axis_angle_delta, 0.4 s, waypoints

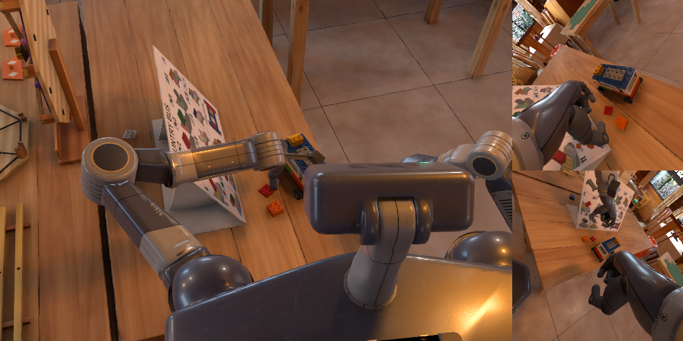R 362 -199 203, 0 0 -100, 66 75 0, 7, tips 18 31 107, 18 63 107, 7 43 74, -10 40 66, -21 39 60. L 514 54 136, 0 0 -100, -98 22 0, 28, tips 16 -17 107, 16 -76 108, 6 -43 74, -10 -40 66, -21 -39 60. Base. Camera -291 181 1129, 64 -6 -77, -10 -99 0

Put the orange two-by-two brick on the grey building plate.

right position: 0.0 0.0 0.0; rotation: -0.88 -0.47 0.03 0.1; thumb: 0.0 0.0 0.0; index: 0.0 0.0 0.0; middle: 0.0 0.1 0.1; ring: 0.0 0.0 0.0; little: 0.0 0.0 0.0
left position: -0.9 0.4 -8.6; rotation: 0.01 0.00 1.00 28.5; index: 0.0 0.0 0.0; middle: 0.0 0.0 0.0; ring: 0.0 0.0 0.0; little: 0.0 0.0 -0.1
base: 0.0 0.0 0.0
